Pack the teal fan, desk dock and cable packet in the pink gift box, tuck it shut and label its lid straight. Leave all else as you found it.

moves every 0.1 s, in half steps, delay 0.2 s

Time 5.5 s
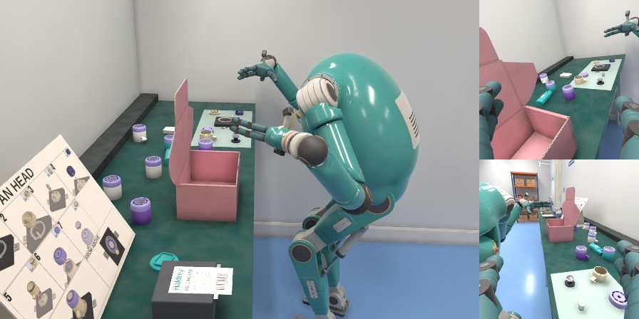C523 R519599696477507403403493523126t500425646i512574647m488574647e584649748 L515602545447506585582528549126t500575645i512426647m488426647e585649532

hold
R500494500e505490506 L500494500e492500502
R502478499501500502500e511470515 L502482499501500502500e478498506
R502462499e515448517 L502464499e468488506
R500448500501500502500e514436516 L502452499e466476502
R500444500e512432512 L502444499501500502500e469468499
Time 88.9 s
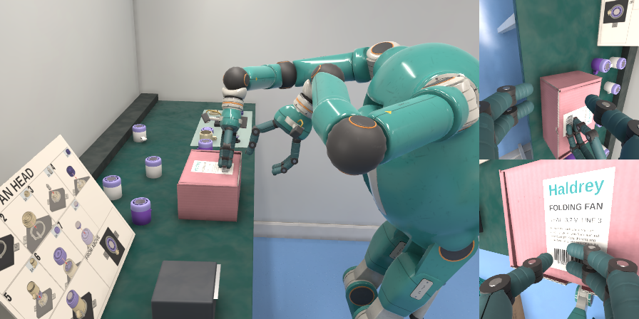C523 R492622532488588453498547588015t500484646i512517647m488515647e538581622 L518606496447585505416447510059t500539646i512462647m488463646e547565419

R503494501t500491500i500511500m500513501
R503472503t500483500i500522499m500524500
R510454522t500478500i500525499m500528499
R522448554i500515499m500517499 L500500500
R536454578i500505499m500506499
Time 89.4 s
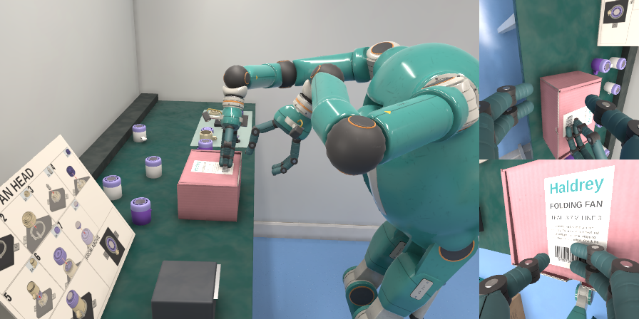C523 R492618533489588454498547588038t500474646i512529647m488529648e538578624 L517606496447585505416447510059t500539646i512462647m488463646e547565419

R542460591m500499500
R544462596i500499500
R543464597m500498500
R542464595
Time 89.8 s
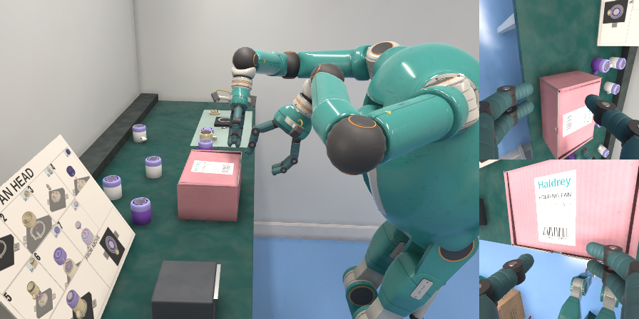C523 R500608550488588453499547588061t500461646i512538646m488540647e548573641 L517606496447585505416447510059t500539646i512462647m488463646e547565419

R542464591
R536470578
R527478558
R517486536
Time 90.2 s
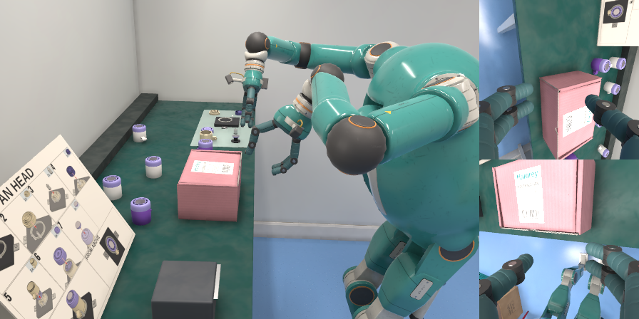C523 R509600570488588453499547588060t500461646i512538647m488538647e562567656 L517606496447585505416447510059t500539646i512462647m488463646e547565419

hold
hold
hold
hold
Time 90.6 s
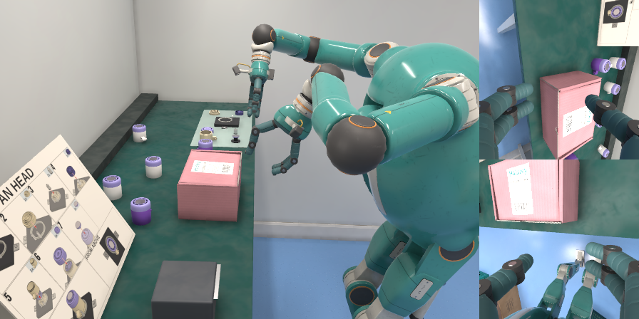C523 R512597577489588454498547588060t500461646i512538647m488538647e566565659 L518606496447585505416447510059t500539646i512462647m488463646e547565419

hold
hold
hold
hold
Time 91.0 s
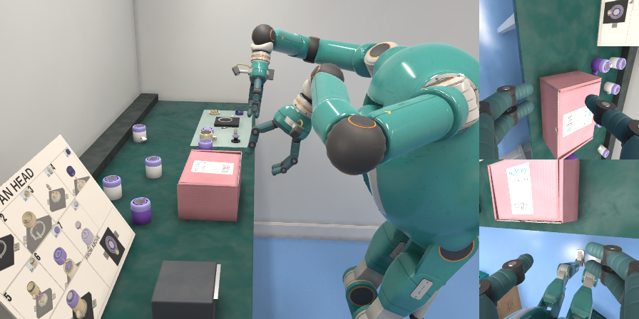C523 R512598576489588454498547589060t500461646i512538647m488538647e565565659 L517606496447585505416447510059t500539646i512462647m488463646e547565419

hold
hold
hold
hold
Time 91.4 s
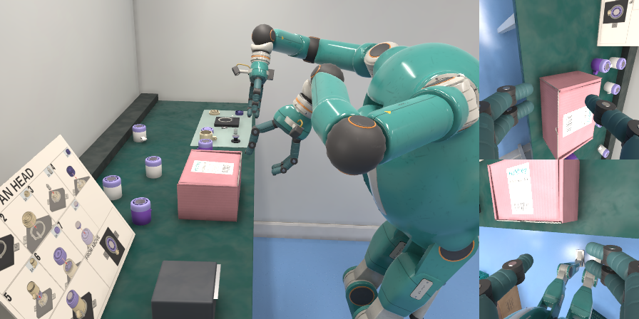C523 R512598576489588454498546589060t500461646i512538647m488538647e565565659 L517606496447585505416447510059t500539646i512462647m488463646e547565419

done
